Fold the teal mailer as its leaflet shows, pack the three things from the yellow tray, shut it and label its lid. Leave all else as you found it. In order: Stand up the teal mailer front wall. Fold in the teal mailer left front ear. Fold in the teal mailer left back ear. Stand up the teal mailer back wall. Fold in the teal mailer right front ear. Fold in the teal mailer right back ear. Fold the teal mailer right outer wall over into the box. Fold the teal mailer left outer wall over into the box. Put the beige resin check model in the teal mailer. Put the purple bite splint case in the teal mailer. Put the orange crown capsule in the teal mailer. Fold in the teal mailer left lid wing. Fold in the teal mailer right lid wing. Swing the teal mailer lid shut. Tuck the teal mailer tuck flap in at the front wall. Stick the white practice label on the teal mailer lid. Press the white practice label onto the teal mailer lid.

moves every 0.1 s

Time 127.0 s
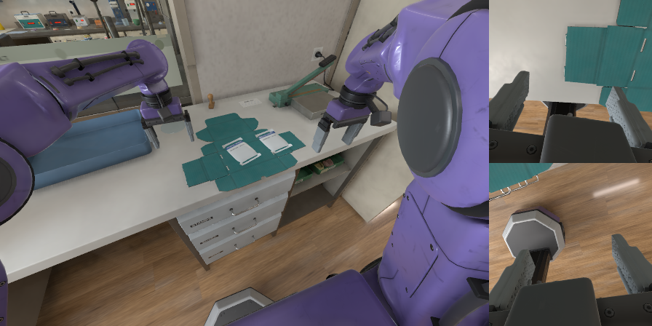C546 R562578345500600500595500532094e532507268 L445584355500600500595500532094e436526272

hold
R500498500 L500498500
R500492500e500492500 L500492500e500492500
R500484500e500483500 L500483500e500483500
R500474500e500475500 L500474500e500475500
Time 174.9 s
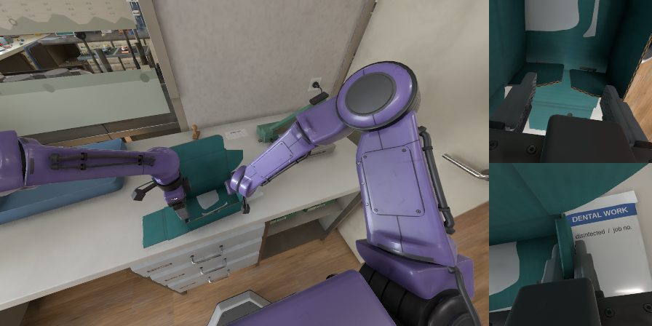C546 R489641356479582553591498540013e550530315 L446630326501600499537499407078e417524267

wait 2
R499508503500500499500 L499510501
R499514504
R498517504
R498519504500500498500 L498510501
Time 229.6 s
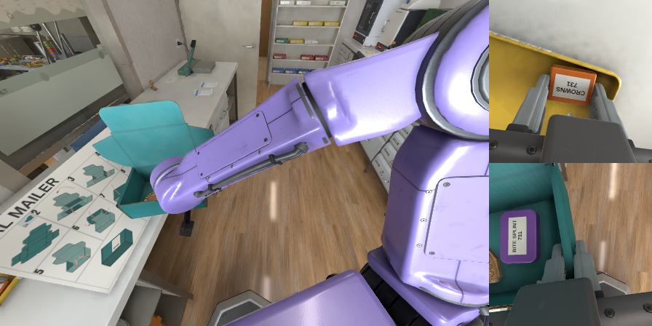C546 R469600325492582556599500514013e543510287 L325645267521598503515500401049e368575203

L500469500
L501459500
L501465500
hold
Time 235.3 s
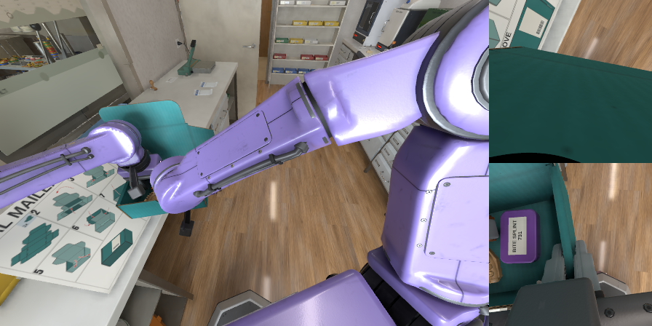C546 R469600325492582556599500514013e543510287 L430608333497598521599500516057e381552255

L510445493e509475496
L510440492e510474496
R502500500 L506442491499500500513e509476494
R510503506500498501500 L495456483499497500500e501482485
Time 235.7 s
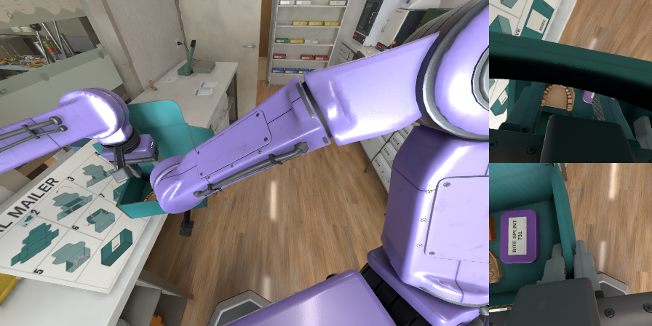C546 R469600325492582556599500514013e543510287 L433589331497598521599500516070e384544253

R519507513500496501500 L484470473500494500500e492489474
R527509518500494501500 L477482465500491500500e485496466
R531510520500493501500 L475486462500491500500e483499463
R532510520500493501500 L474490463499491500500e484502464
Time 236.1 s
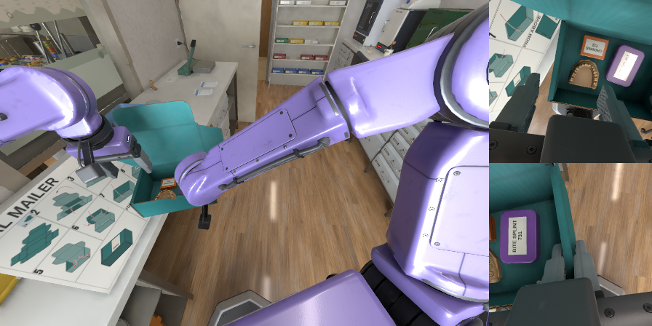C546 R476603330488582556598500520013e552510291 L427580321495598521597500524070e380541243

R532511520501493500500 L473494466499492500500e485506465
R531511520501493500500 L470502473499494501500e485512469
R529510519501493500500 L469509480499496501500
R520507513 L476510488
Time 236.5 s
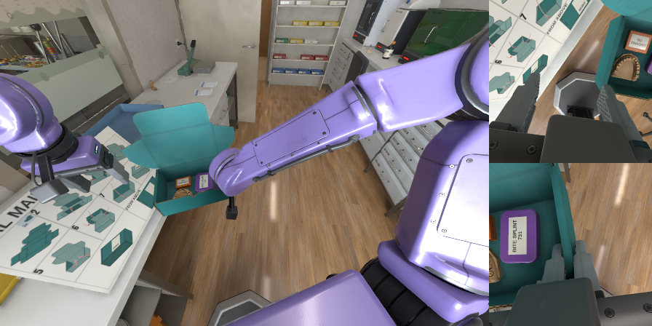C546 R487607337484582555596500529013e563513295 L417579311493598520595500531070e375544232

L487506494500498500500
L496502498500499500500
hold
hold
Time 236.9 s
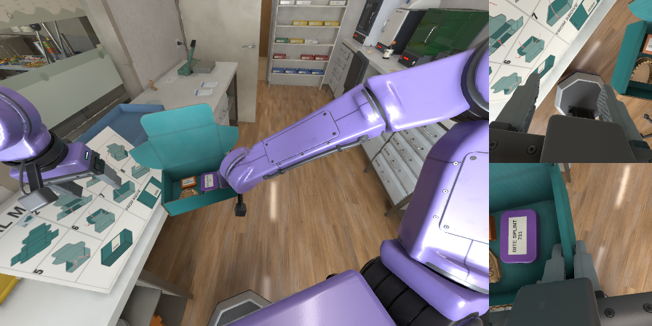C546 R489608338483582555595500530013e566514296 L414581309493598520595500532070e374546230

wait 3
R500499500
hold
hold
R501499500 B502500496
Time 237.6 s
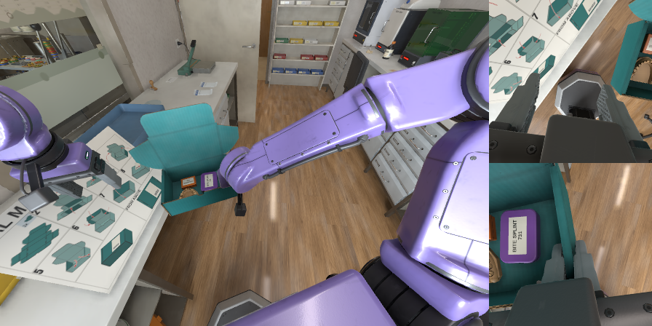C546 R489608338483582555595500530013e566514296 L414581310493598520595500532070e374546230

B508500486
B518500470
L501501503 B528499453
R501501505499500501500 B536498439
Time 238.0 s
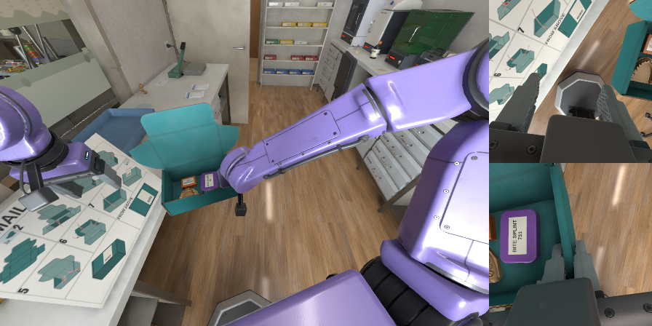C546 R490607339483582555595500530013e566514297 L414580310493598521595500532070e374546231

B541497428
L502500503 B545497424
B546497422
B546497423
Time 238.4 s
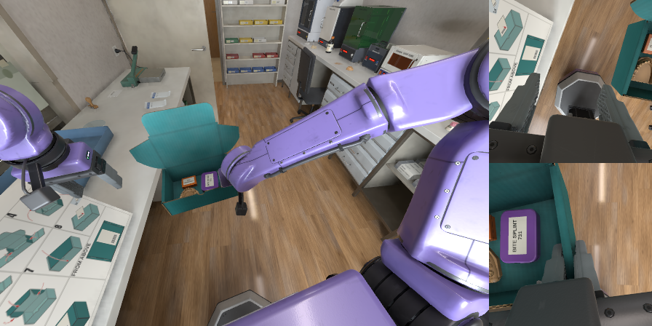C546 R490608338483582554595500530013e567514296 L415581310493598520595500532070e374546230

B543497427
B538497436
B530498449
B521499465
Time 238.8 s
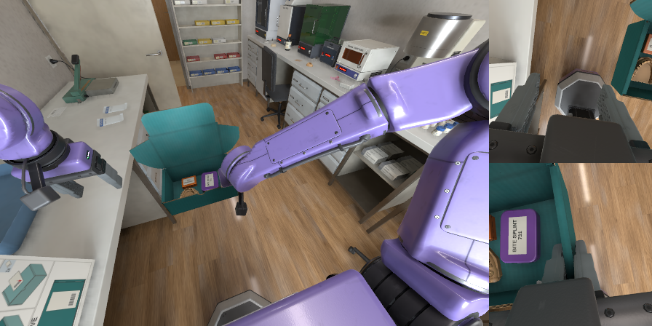C546 R490608338483582554595500530013e567514295 L415581309493598520595500532070e374545229

B511499483
R499497495 L499498494 B505499495
R498498496 B505499500
B511499500
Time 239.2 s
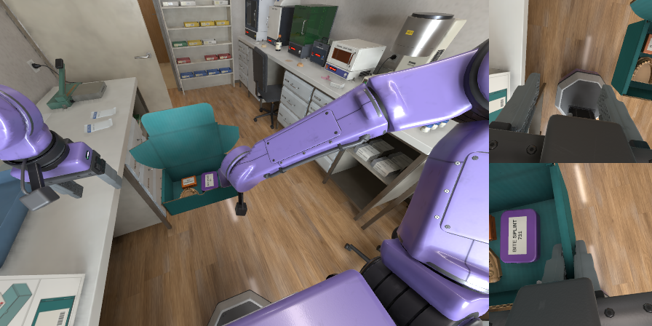C546 R490607339483582555595500530013e566514297 L414580310493598520595500532070e374546231

B517499500
B523499501
B529500502
B535500503
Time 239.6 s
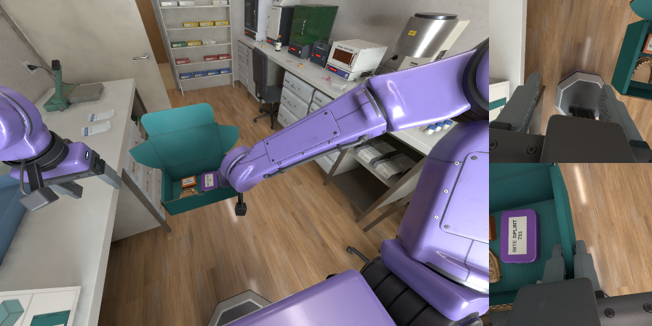C546 R489608338482582554595500530013e566514296 L414581309493598520595500532070e373546230

B540500503
B545500501
B550500501
B554500500
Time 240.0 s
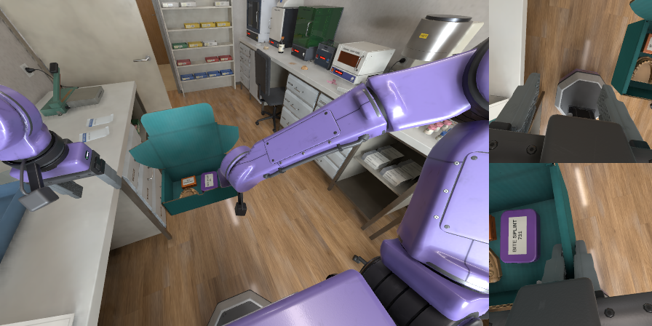C546 R489608339483582555595500530013e566514297 L414580310493598520595500532070e374546230

B559500500
B563500500
B567500500
B569500500
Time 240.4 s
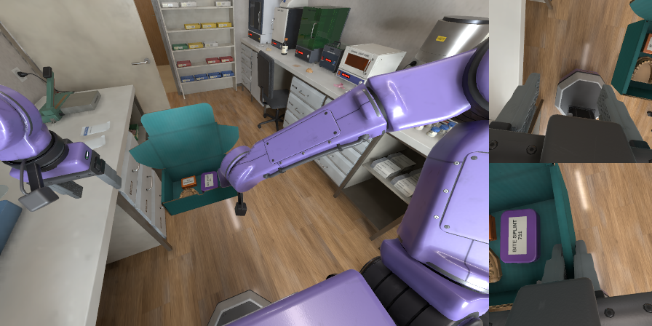C546 R489608339483582554595500530013e566514296 L414581310493598520595500532070e374546230

B573500500
B575500500
B578500500
B579500500
